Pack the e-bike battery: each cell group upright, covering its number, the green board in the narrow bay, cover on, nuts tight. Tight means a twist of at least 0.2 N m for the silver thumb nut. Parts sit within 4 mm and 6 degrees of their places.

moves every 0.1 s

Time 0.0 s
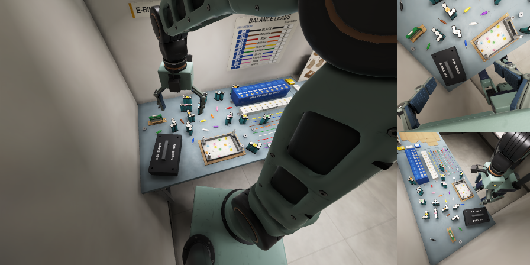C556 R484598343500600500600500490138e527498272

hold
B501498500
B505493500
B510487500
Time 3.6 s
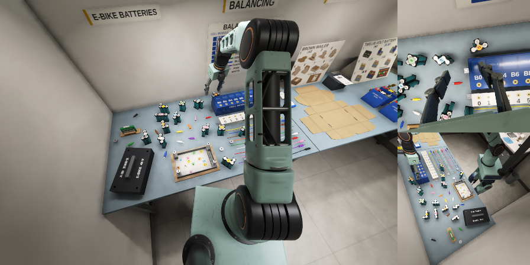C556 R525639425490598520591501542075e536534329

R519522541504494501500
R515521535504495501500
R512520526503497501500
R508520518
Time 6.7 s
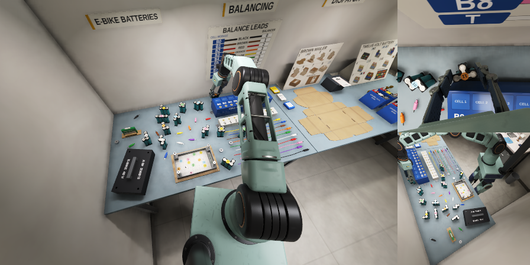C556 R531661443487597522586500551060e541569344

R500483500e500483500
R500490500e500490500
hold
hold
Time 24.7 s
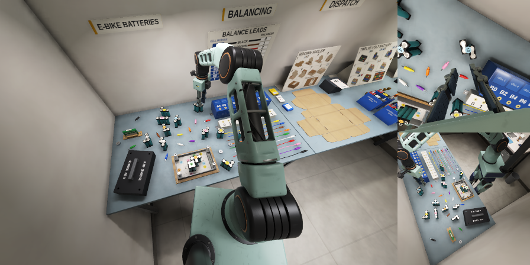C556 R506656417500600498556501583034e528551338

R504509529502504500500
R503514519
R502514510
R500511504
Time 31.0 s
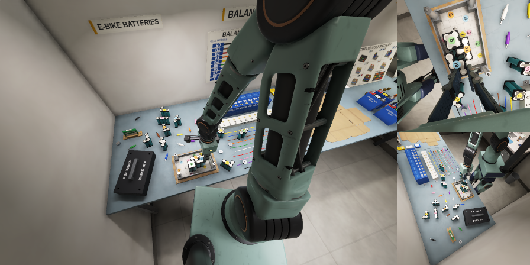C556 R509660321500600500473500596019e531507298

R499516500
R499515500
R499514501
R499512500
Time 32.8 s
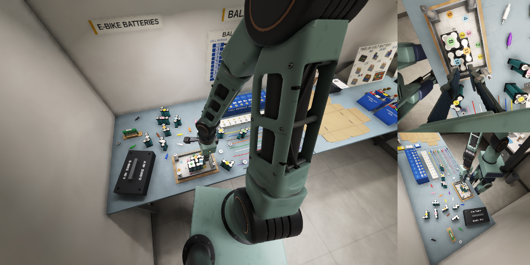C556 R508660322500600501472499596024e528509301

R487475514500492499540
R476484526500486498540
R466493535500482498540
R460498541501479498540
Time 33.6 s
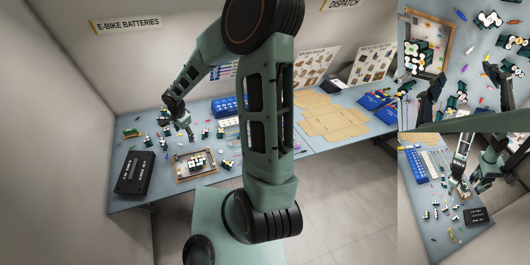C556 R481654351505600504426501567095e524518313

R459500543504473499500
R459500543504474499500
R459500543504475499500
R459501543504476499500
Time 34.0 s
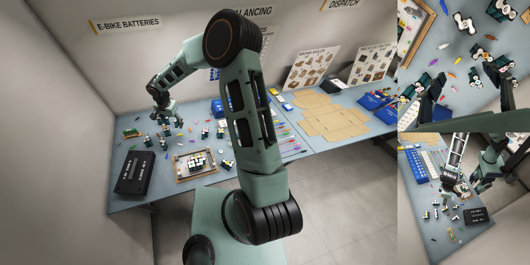C556 R461655372504599511404501528095e517531324

R459501542504478500500
R462501540504481501500
R467502535503484501500
R473505529503488501500
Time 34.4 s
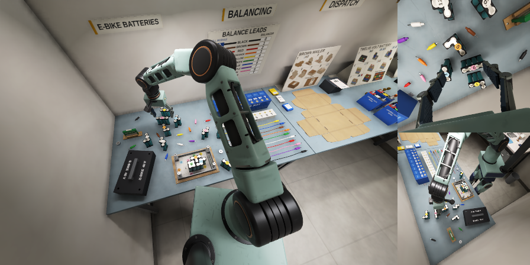C556 R445655389501599515400501502095e509546331

R480510521503493501500
R486514514502497501500
R493514507
R497512503
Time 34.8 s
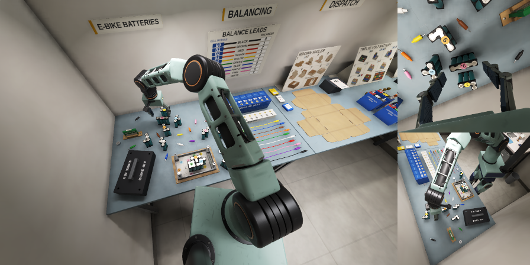C556 R440661394500599517400500497095e504555333

hold
hold
R501500500
hold
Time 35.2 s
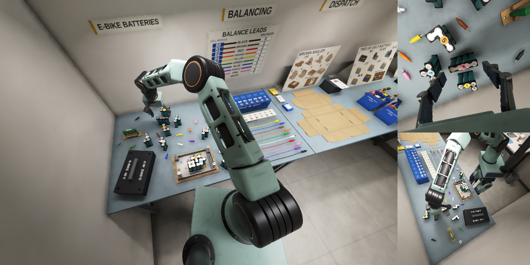C556 R440662394499598517400500497095e503555334

hold
hold
R500504501500499500500
R500510502
R500515503
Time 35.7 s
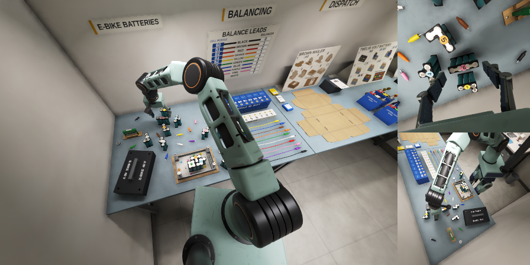C556 R440665394499599517400500496095e503557334

R499517504
R500514503
R500509502
R500503501
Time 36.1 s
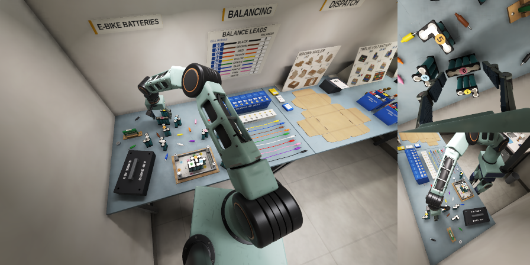C556 R440670396499598517400500496095e502561335

hold
R500500500500500500475
R500500500
hold
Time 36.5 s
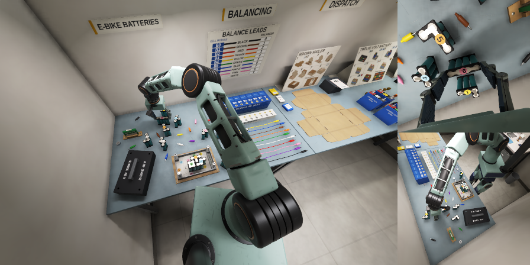C556 R440670396499598517400500496082e502561335

hold
hold
hold
hold
hold
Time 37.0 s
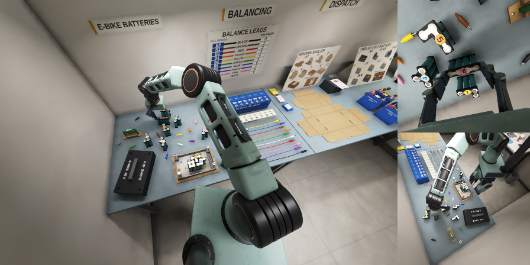C556 R440670396499598517400500496081e502561335

R500493500
R500484500
R500470500
R500460500
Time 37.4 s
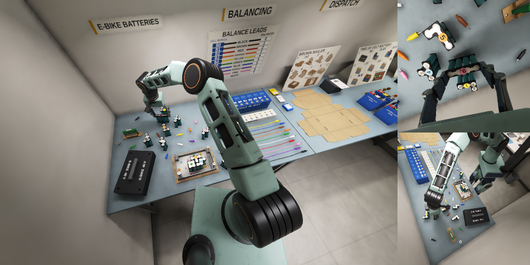C556 R440661395499598517400500496081e503557334

R501456499
R503460495499502500500
R509469485500508500500
R517480474500516500500
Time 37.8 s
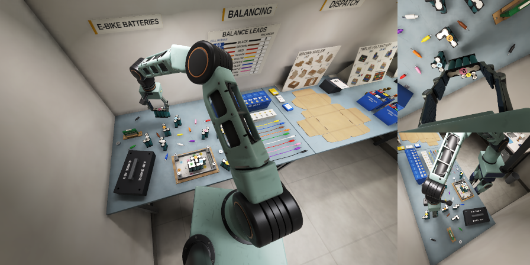C556 R443646391500598518400499505081e507546330

R526490463500527499500
R531496456499536499500
R530500454499540500500
R528500457499542500500
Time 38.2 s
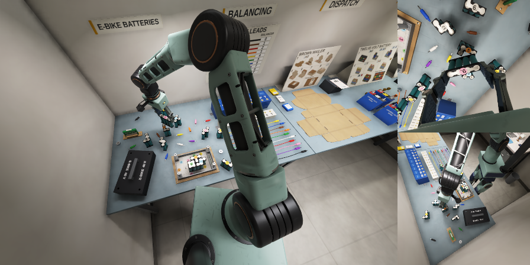C556 R454645375508598516413499549081e510530321

R527500459499542500500
R526500460499543499500
R525500462499543499500
R524500463499543500500
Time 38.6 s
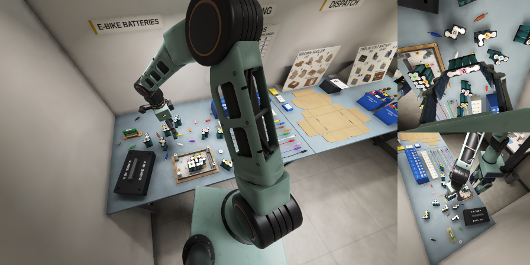C556 R467645355516598506468499595081e510521311

R523500464499542500500
R524499463499543500500
R524499463499542500500
R525500462499542500500
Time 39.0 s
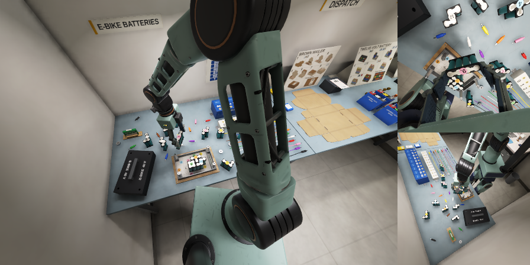C556 R478645339516599495531500595081e512514303

R525500461499542499500
R527500459499543499500
R527499459500540500500
R527499459500537500500
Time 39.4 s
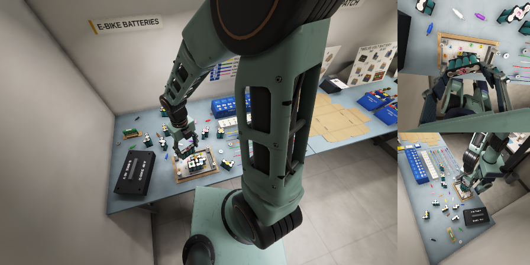C556 R489645321510599487581500558081e517507293

R524500463499530500500
R520501469499523499500
R516504477499516499500
R511507484499510500500
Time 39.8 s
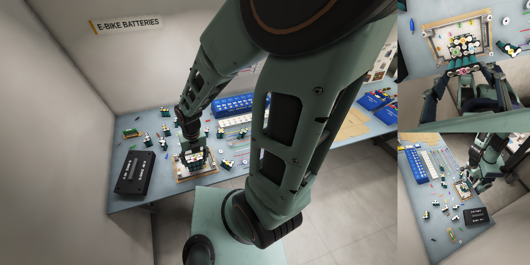C556 R497646310506599484595499531081e522502285

R507509490
R503509495
R501505498
hold
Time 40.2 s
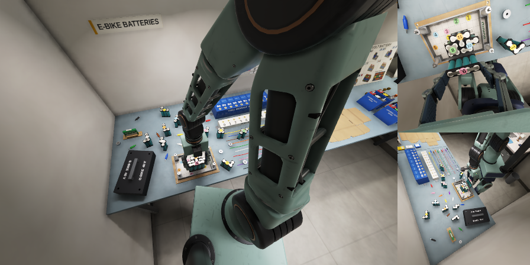C556 R499649307505598483596500528081e522503286

hold
hold
hold
R500504500
R500508500
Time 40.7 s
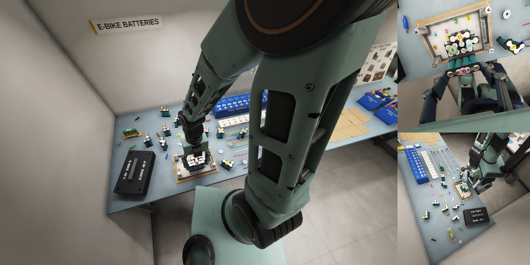C556 R499650307505598483596500528081e521503287

R500512500
R500514501
R500517501
R499519501
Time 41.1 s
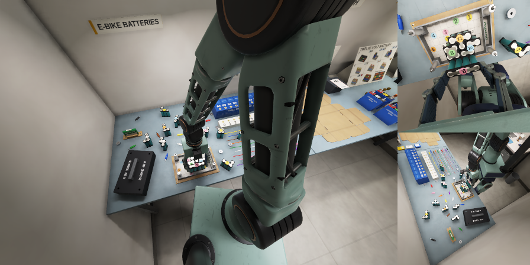C556 R499655307505598483596500528081e518507293

R499517500
R500513500
R500510500
R500510500
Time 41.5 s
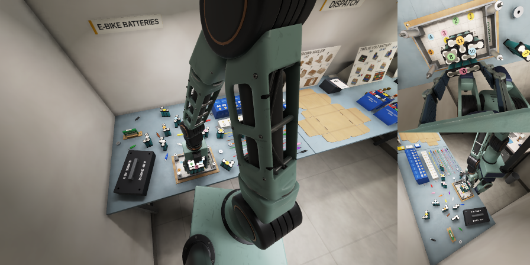C556 R499663307505598483596500528081e515511299

R500511501
R500512500
R500510500
R500507500
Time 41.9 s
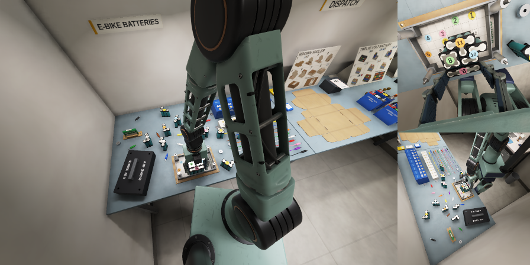C556 R499667307505598483596500528081e512514303

hold
hold
hold
R500500499500500500510
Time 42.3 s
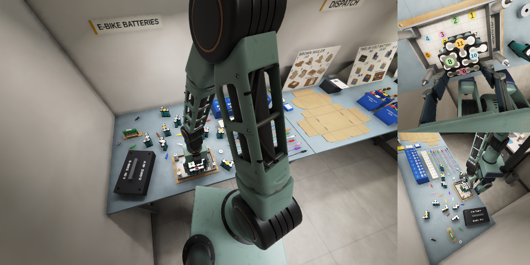C556 R499669307505598483596500528081e511515304

R500500500500500500506
R500500500
hold
hold
hold
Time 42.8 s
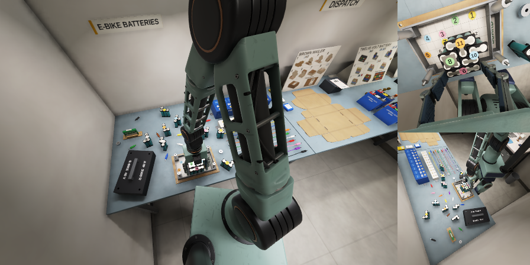C556 R499669307505598483596500528087e511515304

R500493500
R500484500
R498474501500498500500
R495468503500495500488
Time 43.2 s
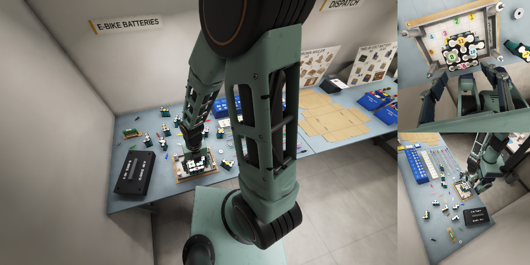C556 R498660307505598483595500530087e515510298

R483474511501488501500
R469484520502479501500
R457493528502472501500
R450498532502468501500
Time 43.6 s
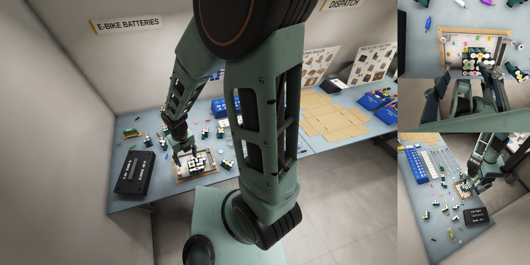C556 R484654317509599488580500560075e513509295

R448501534503464502500
R447501534503462504500
R446501534502460504500
R447501534502460504500
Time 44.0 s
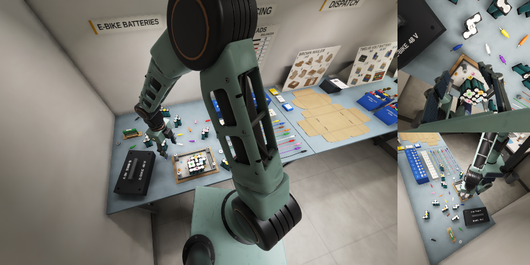C556 R463654330509600496540500592075e504517304

R448501534502461505500
R448500534501463505500
R450501533500467504500
R452502531500470504500
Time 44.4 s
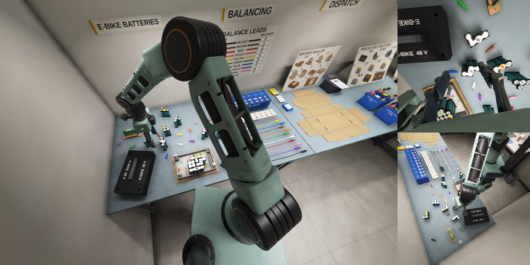C556 R440655345504600500485501599075e498530314

R459502526500476504500
R466504522500481503500
R474509517501488502500
R481514512501495501500
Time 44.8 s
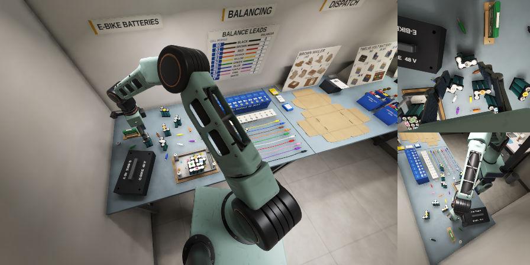C556 R424658355501600500456501590075e492543321

R490515506500498501500
R497513502
R500506500
hold
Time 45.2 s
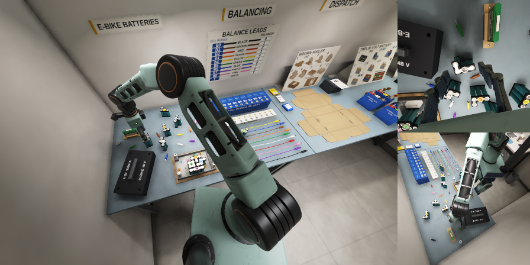C556 R422662356500600499455501589075e490548322

hold
hold
hold
R500504501
R500509501
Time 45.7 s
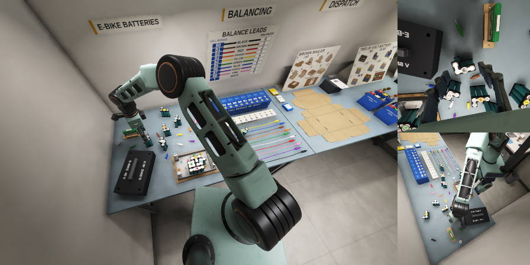C556 R422663357500600499455500589075e490548322

R500514501
R500516500
R500513500
R500508500
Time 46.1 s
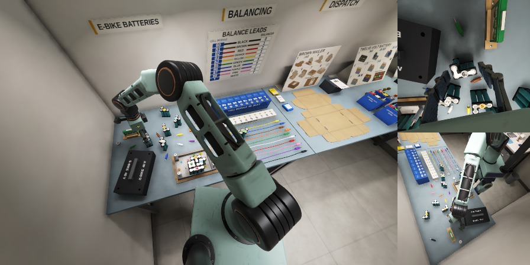C556 R422669356500600499455501589075e488552323

R500504500
hold
hold
R500499500501500500474
hold
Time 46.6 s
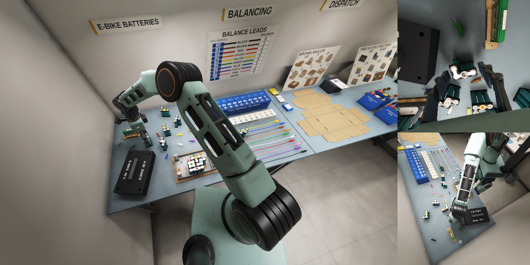C556 R422669357500600500455500589075e488552323

R500500500
hold
hold
hold
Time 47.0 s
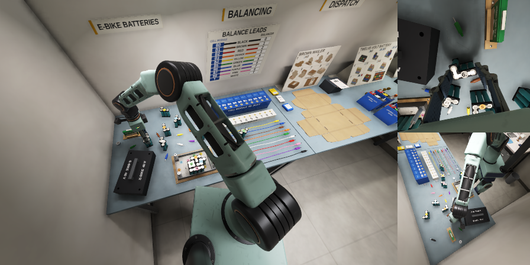C556 R422669357500600500455500589060e488552323

hold
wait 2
R500494500
R500485500
R499471500
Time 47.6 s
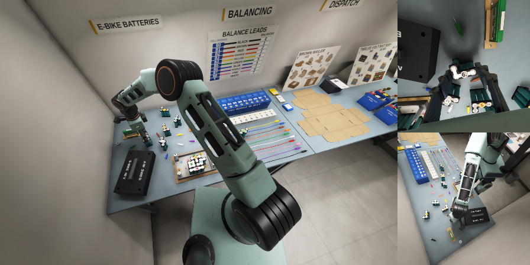C556 R422666356500600500455500589060e489550323

R500461500
R501457500
R504460497
R514468489499501500500e519474493
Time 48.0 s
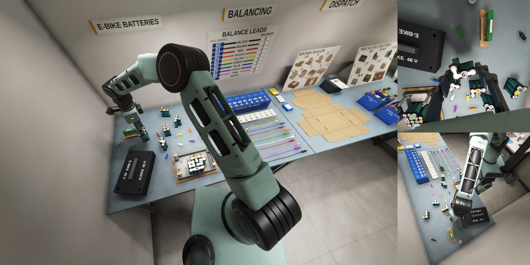C556 R423650356500600500455500589060e493540319

R527478479499502500500e525469491
R539489471500503500500
R545496465500504499500
R548499462499505499500
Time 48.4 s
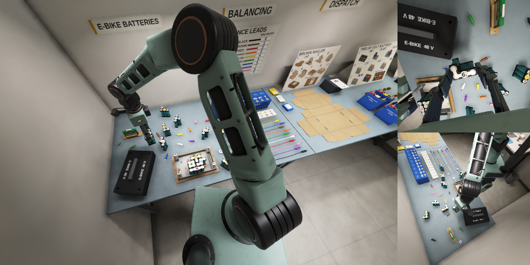C556 R438644344499600501459499591060e505525313

R548499463499505499500
R548500463499505499500
R548500462499505499500
R547500463499505499500
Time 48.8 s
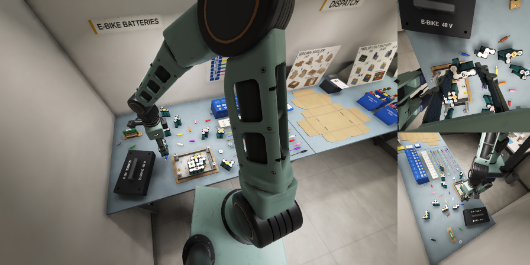C556 R456644330499600501465499594060e516511301

R547500464499505499500
R543500468499504499500
R536501472
R526504479499501499500
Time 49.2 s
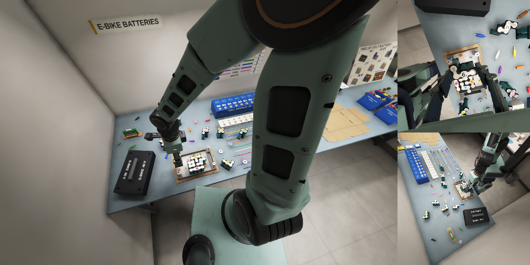C556 R476644315499600501472499596060e524503288

R519507485
R511509492500501499500
R505509496500501500500
R501506498
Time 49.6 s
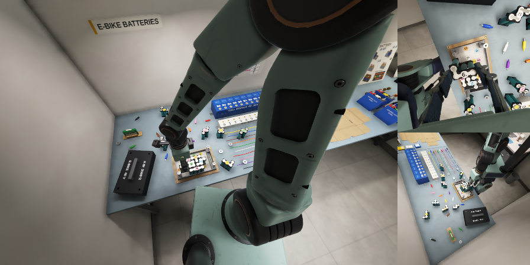C556 R483648309500600501473499596060e524503287

hold
hold
hold
hold
R500503501
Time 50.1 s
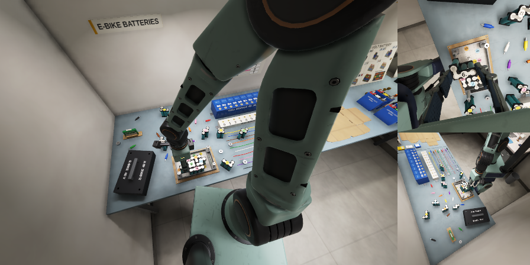C556 R483648309500600500473500596060e524503288

R499508500
R499512500
R500514500
R500517500
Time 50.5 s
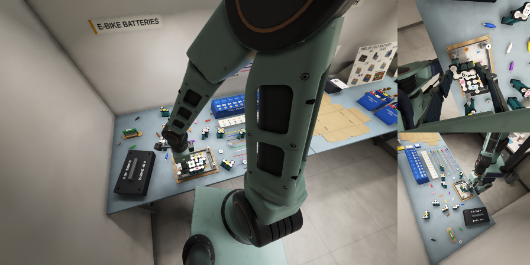C556 R483653309500600500473500596060e521505292

R501519500
R501516500
R501513500
R500511500
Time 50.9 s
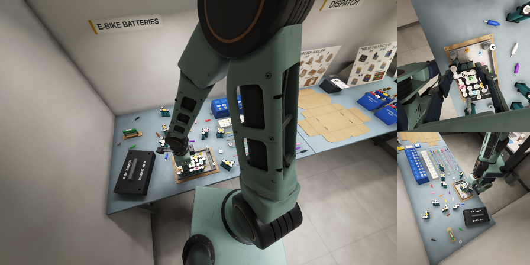C556 R484661309500600500473500596060e515509297

R500510500
R500511500
R501512500
R500510500
